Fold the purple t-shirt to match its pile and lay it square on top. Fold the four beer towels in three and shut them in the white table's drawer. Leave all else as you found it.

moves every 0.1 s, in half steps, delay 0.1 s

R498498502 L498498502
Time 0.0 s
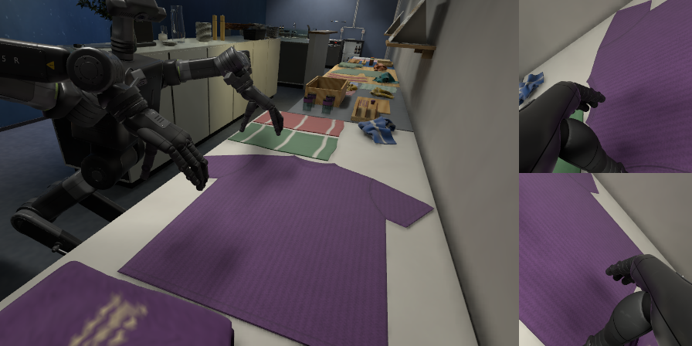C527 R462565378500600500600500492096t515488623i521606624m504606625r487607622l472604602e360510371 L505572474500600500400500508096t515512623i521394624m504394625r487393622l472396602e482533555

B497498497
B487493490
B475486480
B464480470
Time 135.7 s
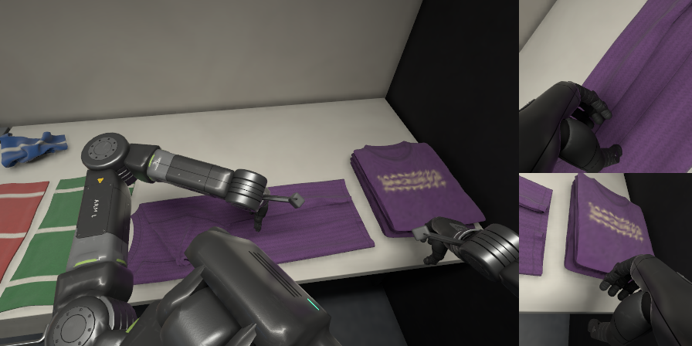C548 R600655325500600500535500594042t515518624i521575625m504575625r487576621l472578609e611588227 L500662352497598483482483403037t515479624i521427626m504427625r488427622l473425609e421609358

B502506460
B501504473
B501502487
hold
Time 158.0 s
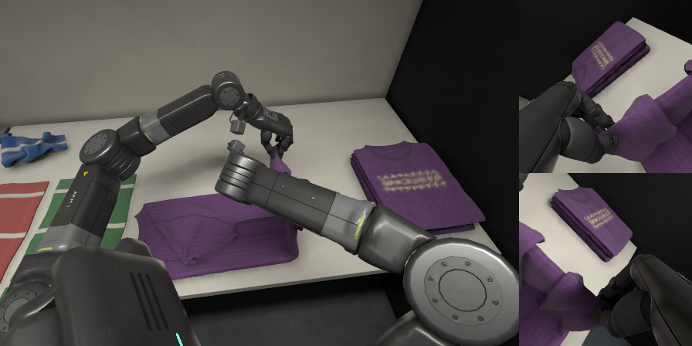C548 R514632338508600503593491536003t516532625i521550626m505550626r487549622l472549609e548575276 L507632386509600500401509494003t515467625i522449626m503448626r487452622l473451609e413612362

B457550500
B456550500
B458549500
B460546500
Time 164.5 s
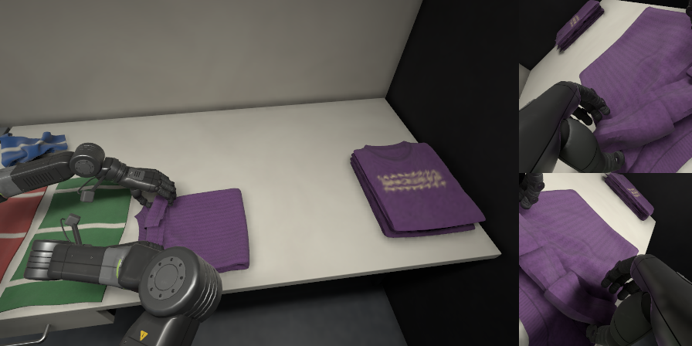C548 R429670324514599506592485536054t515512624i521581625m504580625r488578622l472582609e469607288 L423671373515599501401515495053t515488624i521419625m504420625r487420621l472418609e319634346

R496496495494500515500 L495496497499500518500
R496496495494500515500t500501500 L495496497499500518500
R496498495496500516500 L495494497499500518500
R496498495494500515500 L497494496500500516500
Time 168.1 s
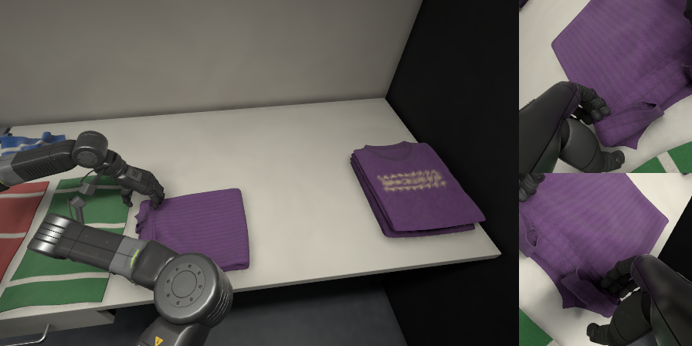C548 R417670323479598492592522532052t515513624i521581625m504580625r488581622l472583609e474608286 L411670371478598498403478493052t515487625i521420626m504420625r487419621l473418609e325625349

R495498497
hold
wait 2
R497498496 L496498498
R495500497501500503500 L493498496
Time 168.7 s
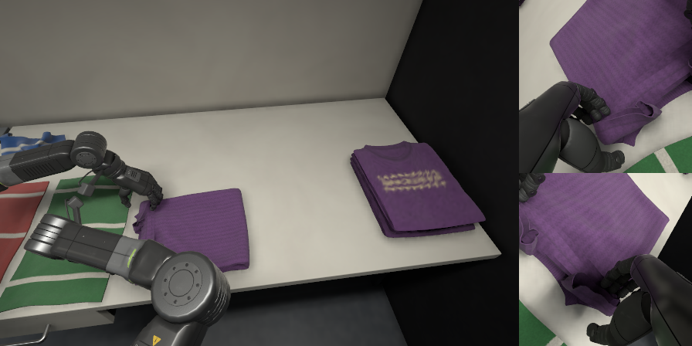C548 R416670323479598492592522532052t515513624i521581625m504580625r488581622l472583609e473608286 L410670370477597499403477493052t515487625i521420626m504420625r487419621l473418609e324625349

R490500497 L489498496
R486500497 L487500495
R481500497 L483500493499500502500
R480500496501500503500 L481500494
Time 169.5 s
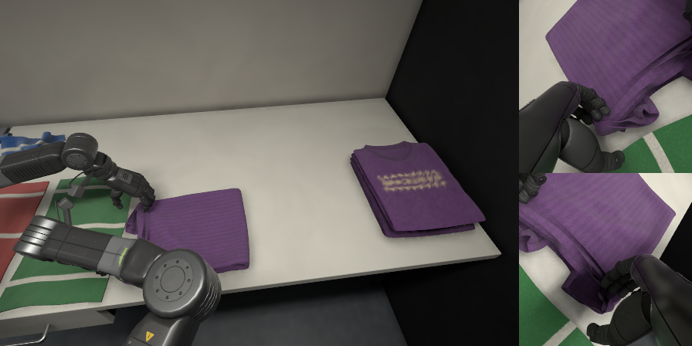C548 R409671322477597492591525532052t515513624i521581625m504580625r488581622l472583609e469609288 L403671369476597498403476493052t515487625i521420626m504420625r487419621l473418609e318625347

R480500496501500503500 L478500495498500504500
R480498496 L481500494
R482498495501500503500 L482498495501500503500
R486498497498500504500 L484498496501500503500
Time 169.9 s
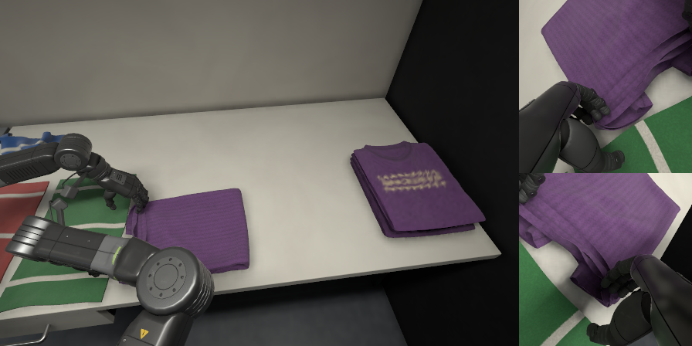C548 R405671321475597492591526532052t515513624i521581625m504580625r488581622l472583609e466610289 L399671369474597497404474493052t515487625i521420626m504420625r487419621l473418609e315625346

R490498497 L488498498
R493498496 L493498496
hold
R499498497502500501500
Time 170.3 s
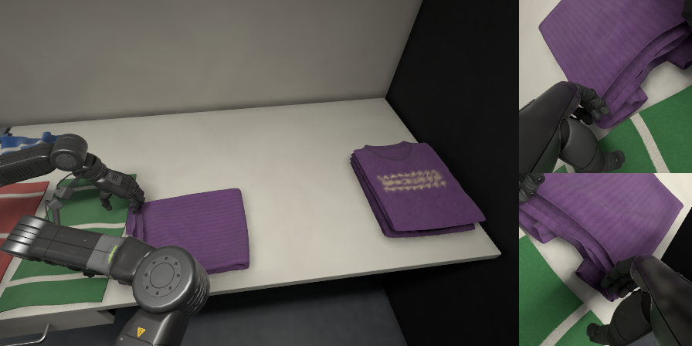C548 R402671321474596491591528531052t515513624i521581625m504580625r488581622l472583609e465610290 L396671368473596498404473493052t515487625i521420626m504420625r487419621l473418609e313625345

L501498498
hold
hold
R501496498i500499500m500499500r500499500l500499500 L501494498t500497500i500501500r500501500
R501486498502500496500t500502500r500495500l500494500 L503484499501500498500r500505500l500504500
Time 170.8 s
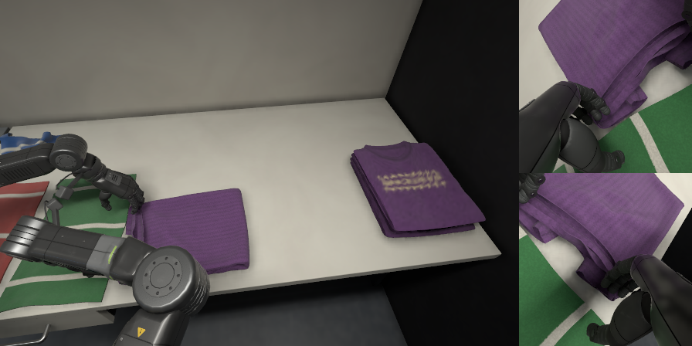C548 R402671321473596491591528532052t515513624i521581625m504580625r488581622l472583609e465611290 L396671368473596498404473493052t515487625i521420626m504420625r487419621l473418609e313625345

R504472500501502494500t501511499i500494500m500497500 L504470500500500496500t500492499i500504500m500501500r500506500l500505500
R509458500503502490500t500502500i500499500m500499500r500497500l500497500 L509456500500502491500t500498500i500502500m500502500r500502500l500501500e498484499
R515450501502502488500t500510499i500494500m500496500r500496500l500497500e486446492 L514448503501502489500t500496499i500502499m500501500r500502500l500503500
R523452504503502486500t499497500i500500501m500499500r500502500l500502500e488438489 L525452505502502488500t500502500i500501500m500502500r500498500l500499500
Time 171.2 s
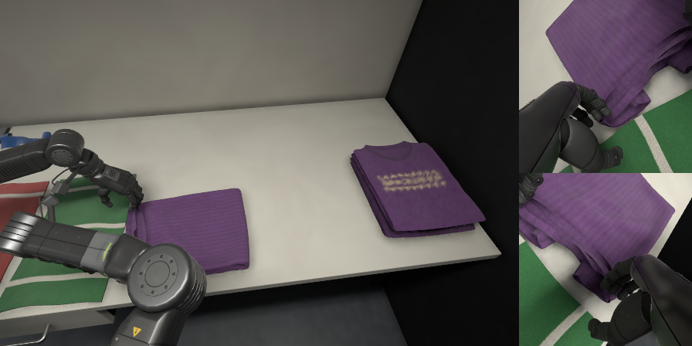C548 R403666322477597492592524531043t516520624i521577625m504578625r488576622l472578609e464607290 L397666369476597498403476494045t515481624i521423626m504420625r487424622l473421609e313624345

R535462508503504486500t500497500e498452487 L537464507501502487500
R552474510504504489500i500502500e517472486 L552474510502504488500
R565480511503504490500e535482483 L564480512501504489500
R578488508503504490500e546488479 L576488512500504491500i500499500
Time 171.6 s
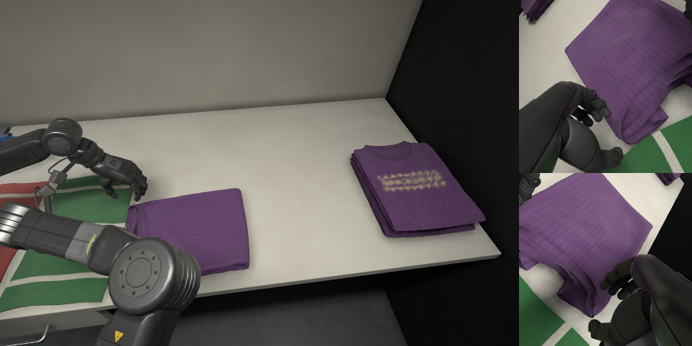C548 R410659324486599495594514529045t515517624i521577626m504577625r488578622l472579609e464597287 L404659371485599499401485495045t515483624i521423626m504422625r487423621l473421609e317622347

R583488511503504490500 L583486511500504491500
R585490512502504492500e547484473 L583490511502504492500
R586492511502504492500e540472469 L583492511502504492500
R581494510e541474468 L579496509499502493500
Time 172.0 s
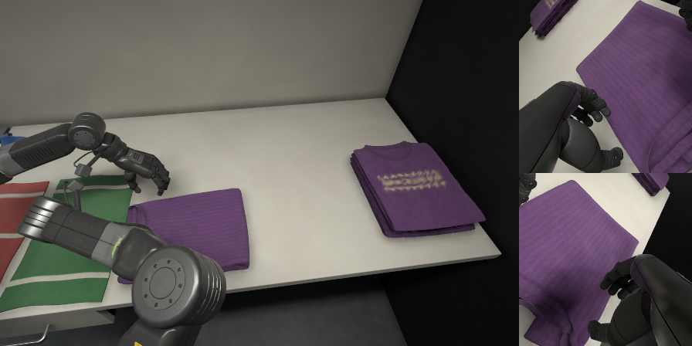C548 R427657327493600497596508527045t515517624i521577625m504577625r488578622l472579609e474594282 L421657374491600500400491498046t515483624i521423626m504422625r487422621l473421609e330622350

R578498511501502494500e540488472 L578498508499502493500
R578500511502502492500e539498476 L575502509501502494500
R577504510502502492500e535502478 L574504511501504494500
R575506509503502495500 L574508511501504494500
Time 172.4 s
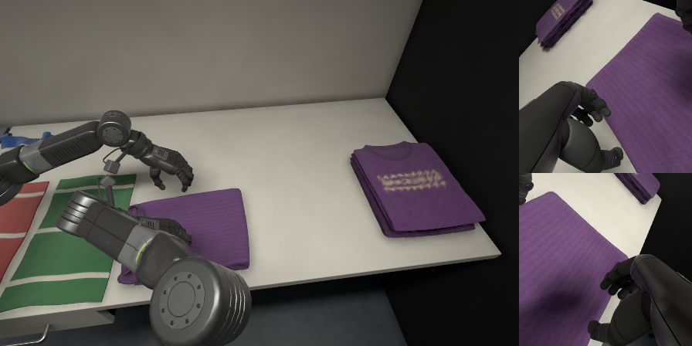C548 R444657330497600499597503526045t515517624i521577625m504577625r488578622l472579609e482591276 L438657377496600499400496500046t515483624i521422626m504422625r487422621l473421609e345622352

R575508509503502495500 L572506510501502494500
R567508507 L563508505503502495500
R554508505502500496500 L553508504
R541506504 L539508503502500496500
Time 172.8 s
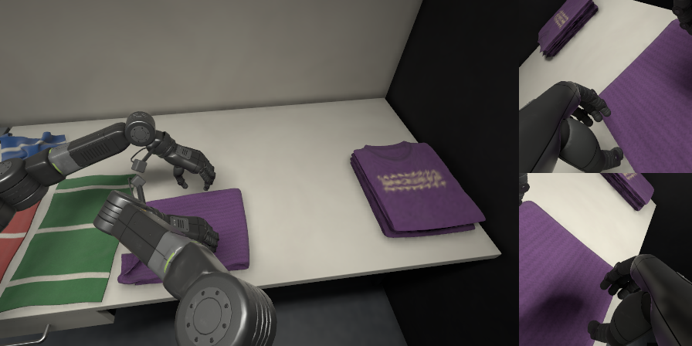C548 R460659332500600500597500524045t515517624i521577625m504577625r488578622l472579609e489592272 L453659380500600500400500502046t515483624i521422626m504422625r487422621l473421609e360624351

R529506502 L526504503
R513502501 L513502501
hold
hold
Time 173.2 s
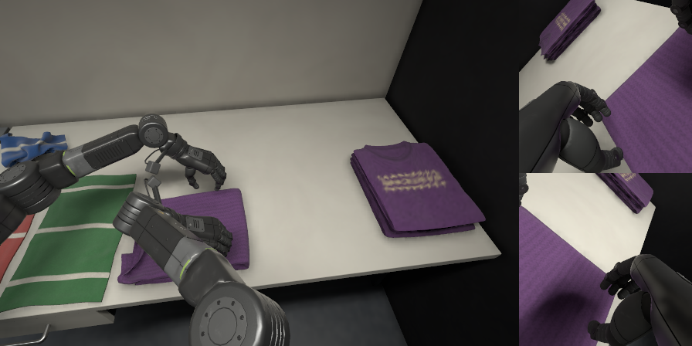C548 R466660333501600500597499525045t515517624i521577625m504577625r488578622l472579609e492593270 L459660381501600500400501503046t515483624i521422626m504422625r487422621l473421609e366624349

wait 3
R498498499 L498496499
hold
R498498499
hold
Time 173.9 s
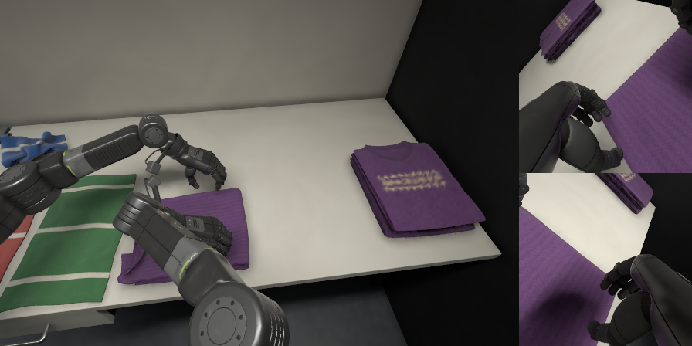C548 R466660334501600500597499524045t515517624i521577625m504577625r488578622l472579609e492593270 L459660381501600500400501503046t515483624i521422626m504422625r487422621l473421609e366624349

hold
B503497500
B510487500
B520475500
R512502500500500500500 B526467501
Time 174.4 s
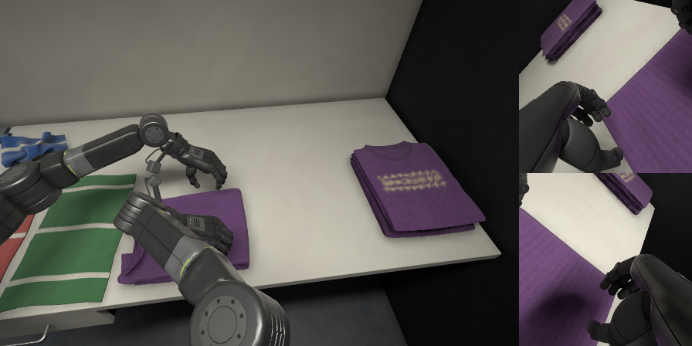C548 R467659334502600500597498525045t515517624i521577625m504577625r488578622l472579609e495593270 L460660381502600500400502502046t515483624i521422626m504422625r487422621l473421609e369624350

B526467500
B520475500
B510488500
L480490498499500497500
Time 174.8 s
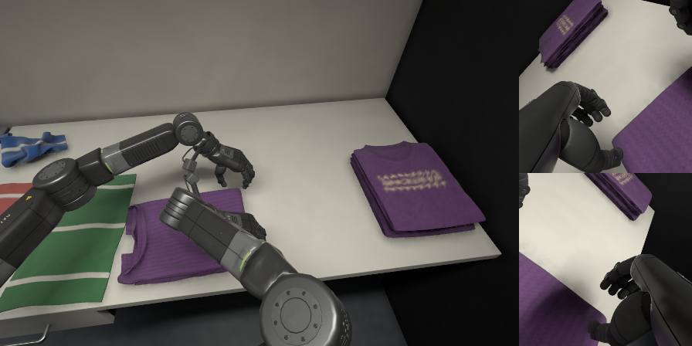C548 R488661337501600500597499524045t515517624i521577625m504577625r488578622l472579609e512594273 L481661384500600500400500503046t515483624i521422626m504422625r487422621l473421609e386624352

hold
R496498498
hold
hold
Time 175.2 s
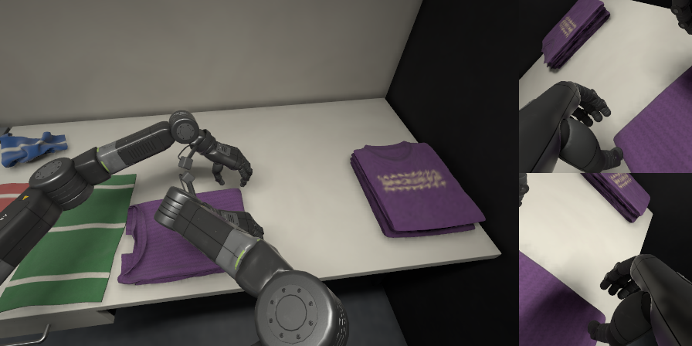C548 R485659336503600501597497525046t515517624i521577625m504577625r488578622l472579609e512593273 L478660384502600500400502502046t515483624i521422626m504422625r487422621l473421609e386624352

hold
hold
hold
hold
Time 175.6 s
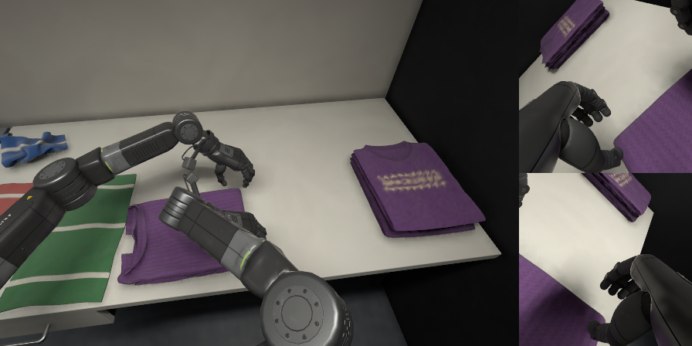C548 R486660337502600500597498525046t515517624i521577625m504577625r488578622l472579609e512593273 L479660384501600500400501503046t515483624i521422626m504422625r487422621l473421609e386624352

R501498498
R501500498
R501504498501500503500 L500502496501500503500
R501508498499500506500 L500508496500500504500
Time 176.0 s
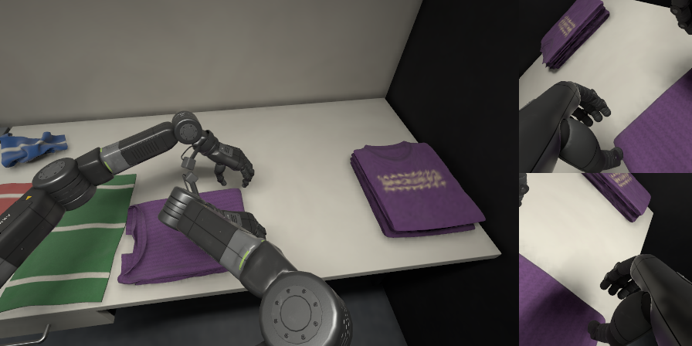C548 R486660337502600500597498525046t515517624i521577625m504577625r488578622l472579609e512593273 L479660384501600500400501503046t515483624i521422626m504422625r487422621l473421609e386624352

R504512497498500508500 L502512496501500507500
R506516497498500508500 L504516497501500510500
R505522496499500511500 L505520496501502510500
R504526497499500511500 L503524495500502509500
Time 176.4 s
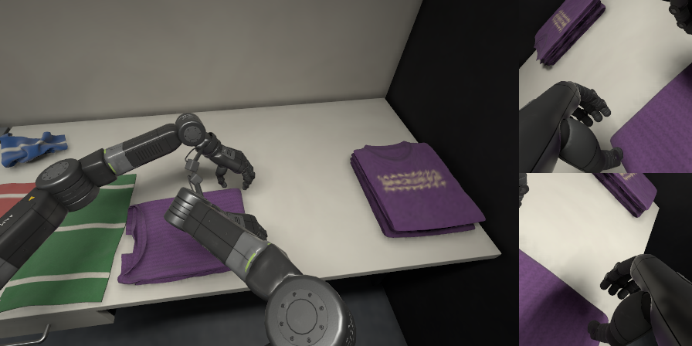C548 R487663336497600499597503525046t515517624i521577625m504577625r488578622l472579609e514596272 L479663384496600500400496503046t515483624i521422626m504422625r487422621l473421609e389624351

R503528499499500506500 L500528496501500507500
R501528498498500504500 L499528497
R499528497 L499526497
R499526497 L498524499500500500500
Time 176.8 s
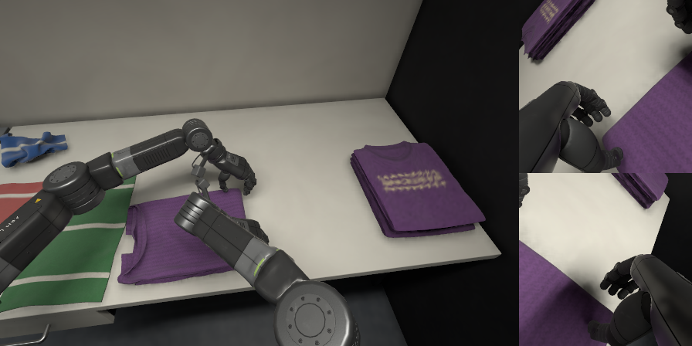C548 R487669336492600498597509525046t515517624i521577625m504577625r488578622l472579609e516600272 L480669383491600500400491503046t515483624i521422626m504422625r487422621l473421609e392626350

R499522497 L499522497
R498518499 L499518497
R498514499 L499512497
R498508499 L498506499
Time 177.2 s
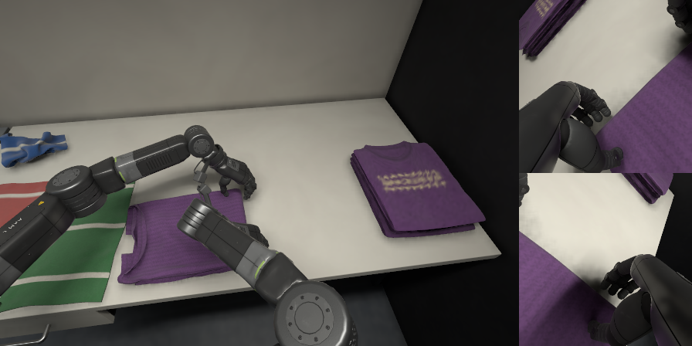C548 R487674336492600497597509525046t515517624i521577625m504577625r488578622l472579609e516603273 L480674383491600500400491503046t515483624i521422626m504422625r487422621l473421609e392629350

R501502498 L498502499
hold
hold
L499498497
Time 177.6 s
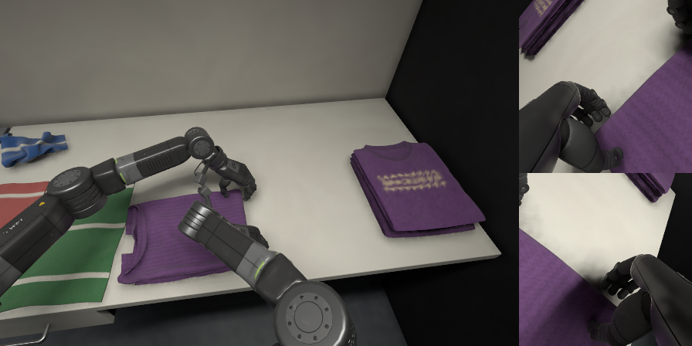C548 R487676336491600498597509525046t515516624i521577625m504577625r488578622l472579609e516604273 L480676383491600500400491503046t515483624i521422626m504422625r487422621l473421609e392630350

hold
R498500499 L499500497
R498502499 L499502497
R499504497 L499504497
R499504497 L496504498
R499506497 L496504498
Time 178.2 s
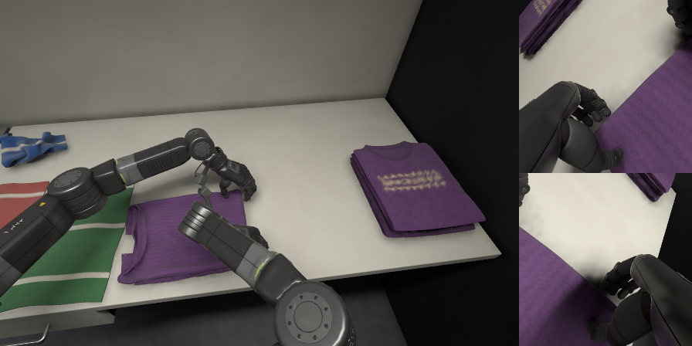C548 R487676336491600498597509525046t515516624i521577625m504577625r488578622l472579609e516604273 L480676383491600500400491503046t515483624i521422626m504422625r487422621l473421609e392630350

R498506499 L498504499
R498504499 L499504497
R499504497t500500501 Lt500501501
L498504499
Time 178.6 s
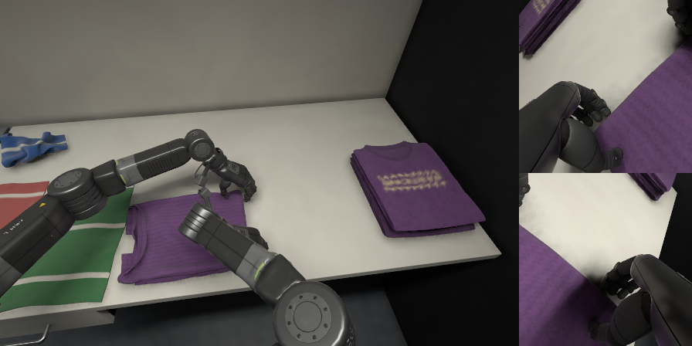C548 R487677336491600498597509525046t515517624i521577625m504577625r488578622l472579609e516605273 L480677383491600500400491503046t515483624i521422626m504422625r487422621l473421609e392630350

hold
R498504499t500499500
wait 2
Lt501501500
hold
Rt500504500i500496500m500496500r500496500l500496500 Lt501496500i500504500m500503501r500504500l500503500
Rt500505500i500495500m500495500r500495500l500495500 Lt500495500i500505500m500504501r500505500l500504500
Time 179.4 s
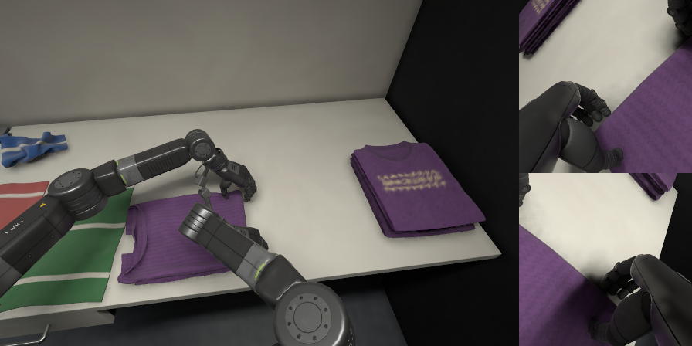C548 R487678336491600498597509525046t515517625i521577625m504577625r488578622l472579609e516605273 L480677383491600500400491503046t515484625i521422626m504422625r487422621l473421609e392630350

Ri500495500m500495500r500495500l500495500 Lt500495500i500505500m500505500r500505500l500504500
Rt501505500i500495500m500495500r500494500l500495500 Lt500494500i500506500m500506500r500505500l500504500
Rt501505500i500495500m500495500r500494500l500495500 Li500506500m500506500r500505500l500504500
Rt501505500i500495500m500495500r500494500l500495500 Lt500494500i500506500m500506500r500505500l500504500
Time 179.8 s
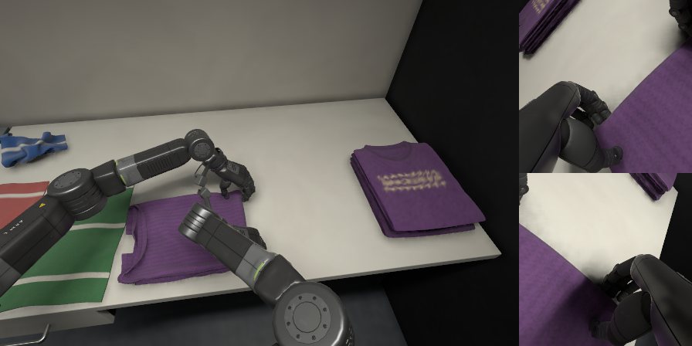C548 R487677336491600498596509525038t514519625i521571625m504571625r488572622l472574609e516605274 L479677383491600500400491503038t515481625i521428626m504428626r487428621l473425609e392630350

Rt501506500i500495500m500495500r500494500l501495500 Lt500497500i500506500m500506500r500505500l500505500
Rt501507500i500495500m500495500r500494500l501495500 Li500506500m500506500r500505500l500505500
Rt501504499i500495500m500495500r500494500l500495500 Lt500498499i500506499m500506499r500505500l500505500
Rt501502499i500495500m500495500r500494500l500495500 Li500507499m500506499r500505500l500505500
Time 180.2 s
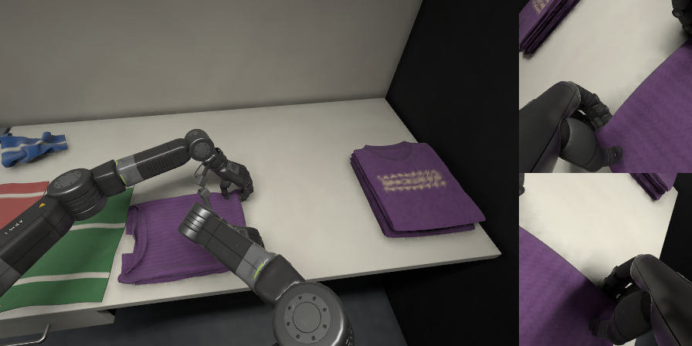C548 R487677336491600498596509525030t514520625i521565625m504565625r488564622l473567609e516605274 L479677383491600500400491503031t515481625i521435626m504435626r487435622l472431609e392630350

Ri500495500m500495500r500494500l500495500 Li500506500m500506500r500505500l500505500
Ri500494500m500495500r500494500l500495500 Lr500505500l500506500
Ri500494500m500495500r500494499l500495500 L498504499i500505500m500505500r500505500l500506500
Ri500494500m500495500r500494499l500495500 Li500506500m500506500r500505500l500506500
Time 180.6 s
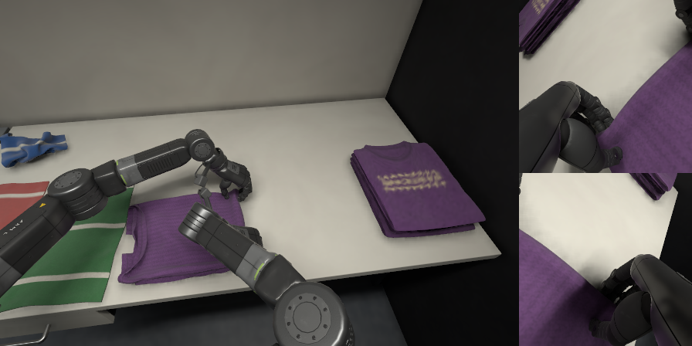C548 R487678336491600498596509525025t514519624i521560626m504559626r488557622l472561609e516605273 L480677383491600500400491503026t515482624i521441626m504441626r487441622l472437609e392630350

Ri500493499m500494499r500494500l500495500 Li500507500m500506500r500505500l500506500
Ri500492499m500494499l500495500 Li500507499m500506499r500505500l500506500
R499506497i500493499m500494500r500495500l500495500 L498506499i500508498m500507499r500505500l500506500
Ri500493498m500495500l500494500 Lt501493500m500505499r501506500l501506500
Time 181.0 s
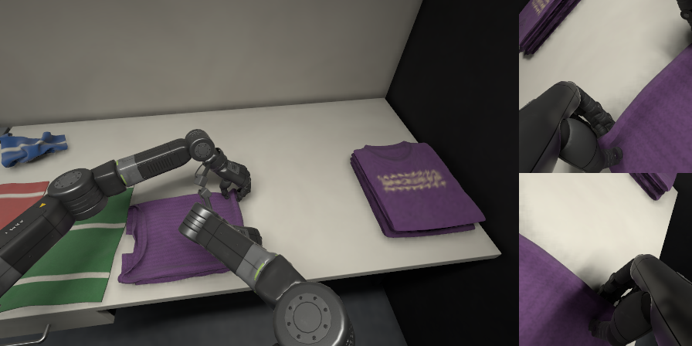C548 R487678336491600498596509525020t515518624i521554626m504553625r488550622l472555609e516605273 L480677383491600500400491503021t515482625i521447626m504446626r487447622l472445610e392630350

R499504497m500494499 Lt502479496i499510496m500505497
Rt501517498i499492497m500497498 Lt503465491i498516493m501508495
Rt502530493i498487495m501494496 Lt504458485i497520490m501510494
R499506497t504541486i497481491m501491494 L498504499m501510495
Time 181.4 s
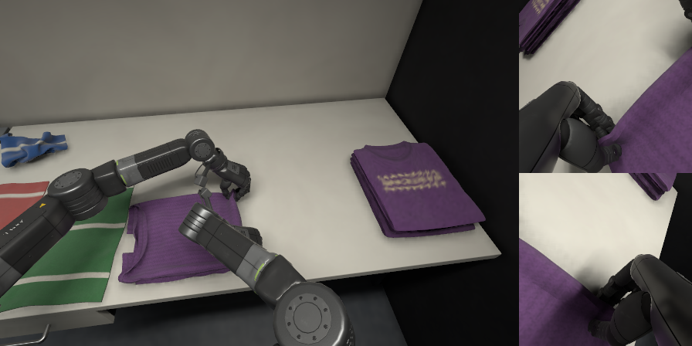C548 R487678336491600498597509525015t515519624i522549625m504549626r488547622l472549609e516605273 L479677383491600500400491503009t515476624i521453625m504451625r488453622l473451610e392630350

Rt504537486i497482491m501491496 Lt504464486m501511495
Rt504535486m501491496 Lt504464486m500512495
R502504496t504536486m501490496 Lt504463485
Rt504537485 L498506499
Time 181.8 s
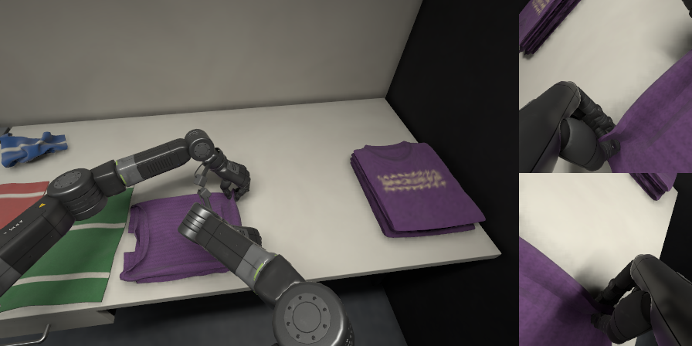C548 R487677336491600498596509525003t515527624i521545624m506547625r488548622l472549609e516605274 L479677383491600500400491503006t516473624i521452625m503452625r488453622l473451610e392630350

Lt503463485
Rt504538484
Lm497511494
hold
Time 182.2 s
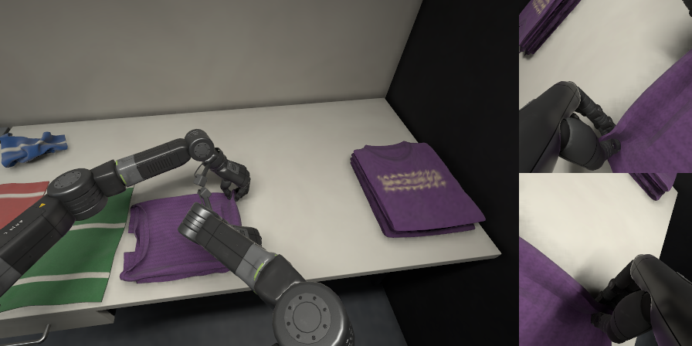C548 R487677336491600498596509525003t515528624i521545624m502546625r488547622l472549609e516605273 L479677383491600500400491503006t516472624i521452625m508452626r488453622l473451610e392631350

Li497520490
hold
Lt504463485
hold
R502506496 Lt504462484
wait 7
R502498496 L498498499
